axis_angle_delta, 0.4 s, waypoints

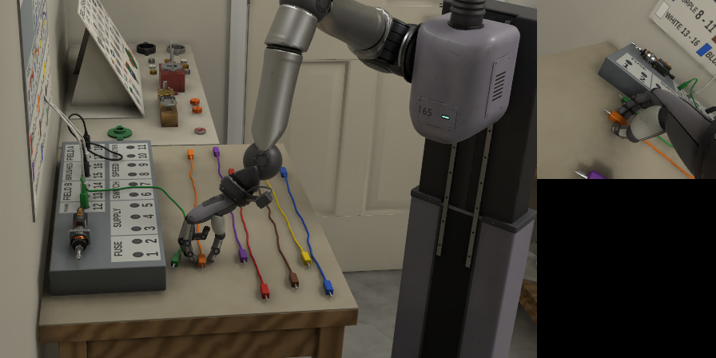R 571 -190 894, 21 13 -97, 71 -71 6, 18, tips 13 24 105, 20 55 105, 5 55 106, -8 34 55. Base. Camera 1588 753 1700, -71 -56 -42, -64 77 5

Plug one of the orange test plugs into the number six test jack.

position: -0.1 0.0 0.0; rotation: 0.00 0.05 1.00 0.5; gripper: 0.0; thumb: 0.0 0.7 0.0; index: 0.0 -0.8 0.0; middle: 0.0 -0.9 0.0; ring: 0.0 0.0 0.0
base: 0.0 0.0 0.0
